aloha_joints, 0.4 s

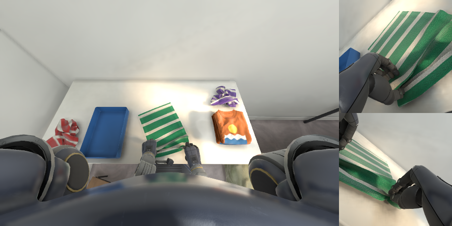R joints -10 -54 -15 97 22 30 -28, 228 -93 38, 54 11 -83, 82 16 55, 0, tips 13 43 124, 22 50 126, 4 53 126, -13 47 122, -27 49 109. L joints 20 -57 -27 113 -48 -25 30, 222 90 29, 4 0 -100, -100 -8 -4, 31, tips 15 -24 124, 21 -70 125, 4 -71 125, -12 -69 122, -27 -71 109. Torso joints 688. Base. Head 0 62. Camera 94 0 730, 47 0 -88, 0 -100 0
[0.348, -0.998, -0.480, 1.965, -0.831, -0.429, 0.530, 0.32, 0.015, -0.024, 0.124, 0.021, -0.070, 0.125, 0.004, -0.071, 0.125, -0.012, -0.069, 0.122, -0.027, -0.071, 0.109, -0.182, -0.941, -0.254, 1.687, 0.390, 0.528, -0.488, 0.00, 0.013, 0.043, 0.124, 0.022, 0.050, 0.126, 0.004, 0.053, 0.126, -0.013, 0.047, 0.122, -0.027, 0.049, 0.109, 0.688, 0.000, 0.000, 0.000, -0.001, 1.081]

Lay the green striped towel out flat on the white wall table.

[0.268, -1.057, -0.474, 2.105, -0.809, -0.446, 0.497, 0.34, 0.015, -0.023, 0.124, 0.021, -0.071, 0.125, 0.004, -0.071, 0.125, -0.012, -0.072, 0.122, -0.027, -0.073, 0.109, -0.163, -0.968, -0.250, 1.753, 0.391, 0.465, -0.509, 0.00, 0.020, 0.079, 0.103, 0.018, 0.029, 0.114, 0.005, 0.041, 0.120, -0.013, 0.047, 0.122, -0.027, 0.049, 0.109, 0.688, 0.000, 0.000, 0.000, -0.001, 1.081]
